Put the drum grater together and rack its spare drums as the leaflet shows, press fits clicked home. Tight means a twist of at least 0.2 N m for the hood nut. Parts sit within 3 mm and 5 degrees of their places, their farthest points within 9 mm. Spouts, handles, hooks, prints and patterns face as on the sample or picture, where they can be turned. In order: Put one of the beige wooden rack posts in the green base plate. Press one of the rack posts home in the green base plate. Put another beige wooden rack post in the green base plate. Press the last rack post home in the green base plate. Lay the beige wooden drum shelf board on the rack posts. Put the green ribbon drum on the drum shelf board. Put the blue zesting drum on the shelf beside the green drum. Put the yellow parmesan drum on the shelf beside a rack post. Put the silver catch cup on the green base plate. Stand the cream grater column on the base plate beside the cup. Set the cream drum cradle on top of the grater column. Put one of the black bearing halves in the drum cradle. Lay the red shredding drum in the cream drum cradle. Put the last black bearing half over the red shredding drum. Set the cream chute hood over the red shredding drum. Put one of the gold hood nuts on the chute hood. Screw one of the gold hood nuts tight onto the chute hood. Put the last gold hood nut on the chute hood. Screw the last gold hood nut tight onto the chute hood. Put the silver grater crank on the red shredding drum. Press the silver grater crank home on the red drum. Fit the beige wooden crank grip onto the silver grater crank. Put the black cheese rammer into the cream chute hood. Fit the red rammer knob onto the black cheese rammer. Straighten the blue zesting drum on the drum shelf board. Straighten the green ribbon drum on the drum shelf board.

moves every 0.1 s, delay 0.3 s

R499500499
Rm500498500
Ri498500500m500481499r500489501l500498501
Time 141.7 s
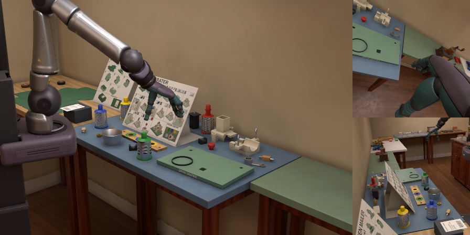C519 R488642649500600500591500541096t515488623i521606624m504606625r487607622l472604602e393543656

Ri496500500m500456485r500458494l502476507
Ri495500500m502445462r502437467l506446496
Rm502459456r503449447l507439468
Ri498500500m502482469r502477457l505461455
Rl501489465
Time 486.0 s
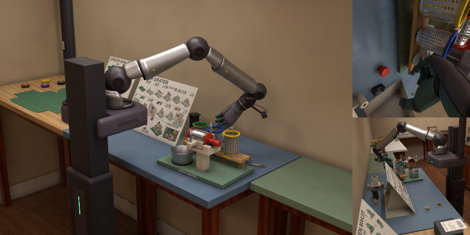C519 R548696767445556562446533423038t515510624i515583626m506544574r490540566l479539560e521602738

R482528517491519512500
R482527517491519511500
R482526517492518510500
R484524517493515509500
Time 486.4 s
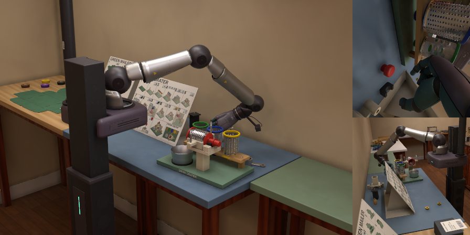C519 R543705773452556567426516434038t515510624i515583626m506544574r490540566l479539560e523611739

R486520516495511507500
R490515513497507504500
R493509509
R495505505
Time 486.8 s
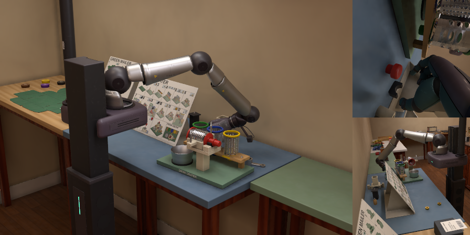C519 R538714779458557571415502448038t515510624i515583626m506544574r490541566l479539560e524617740

hold
hold
hold
hold
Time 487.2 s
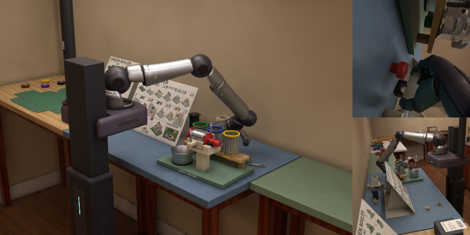C519 R537716781460557571413500451038t515510624i515583626m506544574r490541566l479539560e525619741

hold
hold
R499499499
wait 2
R499500500
R498501502
R497502504
R496503505
R496504505499500500500
R496504505
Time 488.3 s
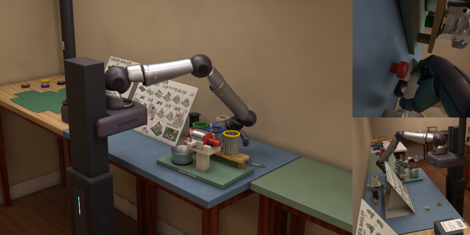C519 R536717782460557571413500451038t515510624i515583626m506544574r490541566l479539560e524619741

R496504505
R496504505500499500500
R496504505
R496504505
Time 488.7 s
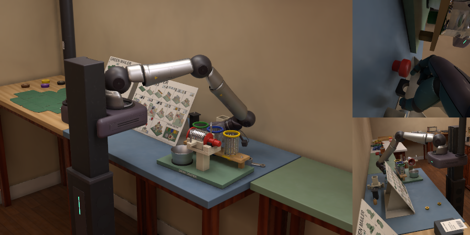C519 R535718784460558571413500451038t515510624i515583626m506544574r490540566l479539560e524620743

R496503505
R496503505
R496503505
R496504505
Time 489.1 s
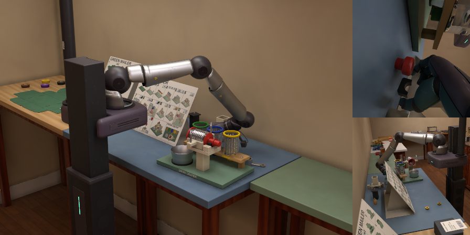C519 R534720785459558571414500450038t515510624i515583626m506544574r490540566l479539560e524621744

R496504505
R496504505
R496503504
hold
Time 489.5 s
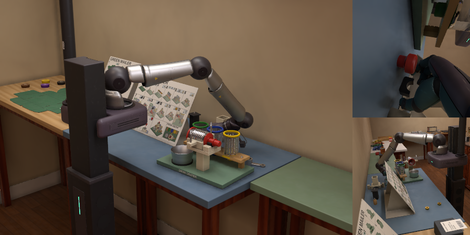C519 R533721787459558571414500450038t515510624i515583626m506544574r490540566l479539560e524622745

hold
hold
hold
Rt500504500i500496500
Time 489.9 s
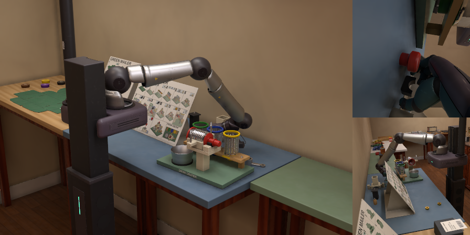C519 R533722788459558571414500450038t515510624i515583626m506544574r490541566l479539560e524623745

hold
Rt500504500i500496500
Rt500504500i500495500
Rt500504500i500495500
Rt500504500i500494500
Rt500504500i500494500
